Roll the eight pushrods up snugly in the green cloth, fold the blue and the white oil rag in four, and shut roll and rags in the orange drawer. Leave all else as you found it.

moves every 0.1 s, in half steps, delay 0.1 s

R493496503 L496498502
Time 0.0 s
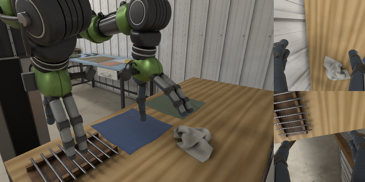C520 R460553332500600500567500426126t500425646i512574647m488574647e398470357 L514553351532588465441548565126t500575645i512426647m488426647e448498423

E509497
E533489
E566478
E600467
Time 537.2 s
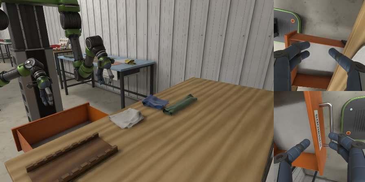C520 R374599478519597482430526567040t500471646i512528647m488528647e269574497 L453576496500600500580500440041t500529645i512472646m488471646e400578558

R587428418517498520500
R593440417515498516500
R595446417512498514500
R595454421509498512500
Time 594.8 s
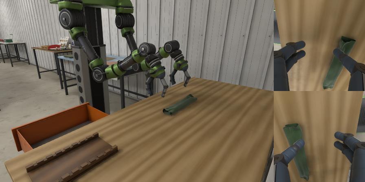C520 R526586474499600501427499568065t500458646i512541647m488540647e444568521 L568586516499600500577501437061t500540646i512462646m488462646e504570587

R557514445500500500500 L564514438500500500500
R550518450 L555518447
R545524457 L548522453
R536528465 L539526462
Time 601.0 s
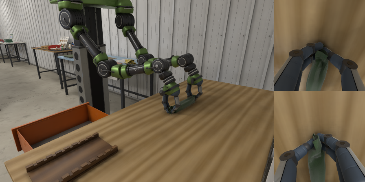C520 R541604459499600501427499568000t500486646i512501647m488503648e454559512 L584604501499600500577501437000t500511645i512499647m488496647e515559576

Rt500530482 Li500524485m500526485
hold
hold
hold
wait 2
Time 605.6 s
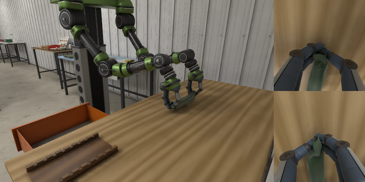C520 R541597459498600501427497568000t500487645i512500647m488502647e455558512 L584597500498600501577503437000t500510645i512500647m488497647e516558575

R495472504498500496500 L495474504
R494474505 L494474505498500499500
R494474505 L494472505
R494474505 L494474505
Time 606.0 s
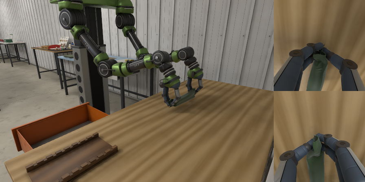C520 R541593460499600501427499568000t500487645i512500647m488502647e455558512 L584594501499600500577501437000t500510645i512500647m488497647e516558576

R495476504 L495476504498500499500
R495480504498500499500 L496480505
R498486503 L498486503
R498490503 L498490503
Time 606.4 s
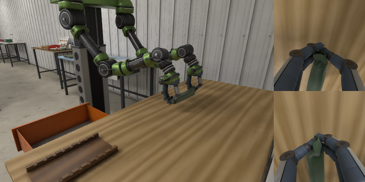C520 R541590460500600500427499568000t500487645i512500647m488502647e455558512 L583590501499600500577501437000t500510645i512500647m488497647e515559576

hold
hold
hold
hold
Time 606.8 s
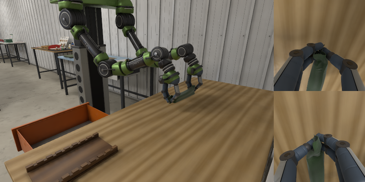C520 R541589460500600500426500568000t500487645i512500647m488502647e455558512 L583589501499600500577501437000t500510645i512500647m488497647e515559576

hold
R496496502
hold
hold
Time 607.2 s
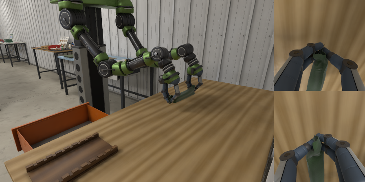C520 R541589460500600500426500568000t500487645i512500647m488502647e455558512 L583589501499600500577501437000t500510645i512500647m488497647e515559576

hold
hold
hold
hold
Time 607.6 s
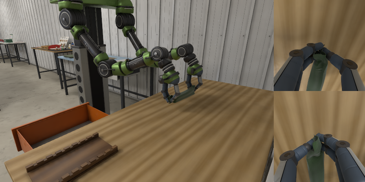C520 R540589460500600500426500568000t500487645i512500647m488502647e455558512 L583589501499600500577501437000t500510645i512500647m488497647e515559576

R495494504 L495494504
R492492504 L494490505
R488486509 L488486509
R485482514 L485482514
R481478518 L481478518
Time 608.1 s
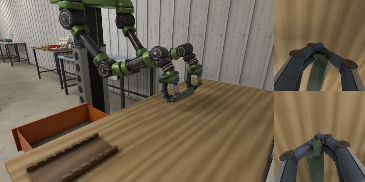C520 R540588461500600500427500568000t500487645i512500647m488502647e454559513 L582589502499600500577501437000t500510645i512500647m488497647e515559576

R478474519 L480474520
R478474519 L477474520
R480476517 L480476517
R482482514 L484480515
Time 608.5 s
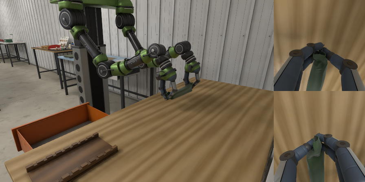C520 R537585463500600500426500568000t500487645i512500647m488502647e453561514 L580585505499600500577500437000t500510645i512500647m488497647e514561577

R487486510 L489486512
L492490507
hold
hold
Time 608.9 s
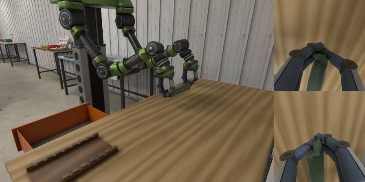C520 R535583465500600500426500568000t500487645i512500647m488502647e452562515 L578583506499600500577500437000t500510645i512500647m488497647e513562578

hold
hold
hold
B500498500
B499497500
